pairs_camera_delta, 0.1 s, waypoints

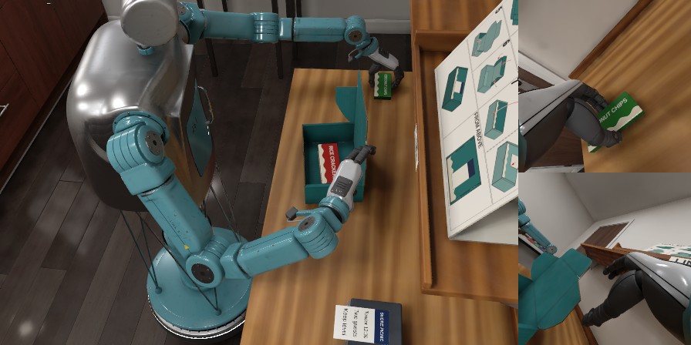R 227 -2 1127, 52 -13 85, 25 -92 -30, 86, tips 15 -4 125, 21 97 125, 4 98 125. L 412 -291 1650, 10 65 76, -98 -7 18, 50, tips 15 -11 124, 21 -76 125, 5 -76 125. Base. Camera 1977, -10 -65 -76

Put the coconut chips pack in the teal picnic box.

R: position x=+0 y=+0 z=+0 rotation rx=-0.1 ry=+0.0 rz=+0.0 thumb thumb_x=+0 thumb_y=+0 thumb_z=+0 index index_x=+0 index_y=+0 index_z=+0 middle middle_x=+0 middle_y=+0 middle_z=+0 | L: position x=+0 y=+0 z=+0 rotation rx=+0.4 ry=+0.4 rz=+0.2 grip=-15 thumb thumb_x=+1 thumb_y=-11 thumb_z=-1 index index_x=+0 index_y=+5 index_z=-1 middle middle_x=+0 middle_y=+4 middle_z=+0 | base forward=+0 left=+0 turn_left=+0.0
